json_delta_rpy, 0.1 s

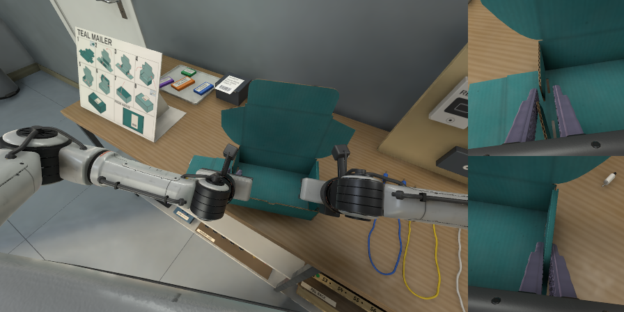R 448 -163 38, 49 -2 -87, -5 -100 0, 9. L 474 72 39, 70 -4 -72, -6 -100 0, 24. Base. Head 10 52. Camera 143 13 554, 61 11 -79, 17 -98 0

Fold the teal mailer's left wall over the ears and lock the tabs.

{"right": {"position": {"x": 0.1, "y": 0.1, "z": -4.0}, "grip": 0.05}, "left": {"position": {"x": -4.9, "y": 0.8, "z": 12.7}, "rotation": {"roll": 0.0, "pitch": 1.1, "yaw": 0.2}}}
